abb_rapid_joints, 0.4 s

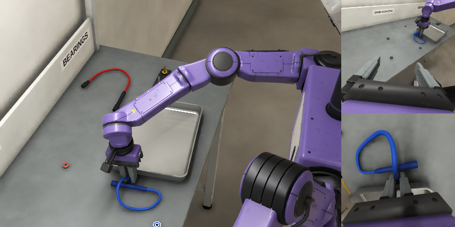R joints 92 -6 56 45 97 89 -74, 568 16 871, -14 0 -99, 99 2 -14, 15. L joints 157 24 -65 111 95 -100 60, 356 498 1067, 63 -57 -53, -69 -72 -4, 94. Torso joints 776. Base. Camera 228 862 1985, 18 -71 -68, -96 -27 2
T_ROB_R: MoveAbsJ [92.5,-6.2,56.5,45.2,96.7,88.5,-73.5], vmax, fine, tool0;
T_ROB_R: g_MoveTo 14.8;
T_ROB_L: MoveAbsJ [157.1,24.1,-65.1,111.4,94.5,-100.4,60.1], vmax, fine, tool0;
T_ROB_L: g_MoveTo 94.0;
Set_torso [775.6];
Set_base [0.0,0.0,0.0];

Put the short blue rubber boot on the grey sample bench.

T_ROB_R: MoveAbsJ [92.2,-6.3,56.4,44.9,96.7,88.5,-73.6], vmax, fine, tool0;
T_ROB_R: g_MoveTo 34.8;
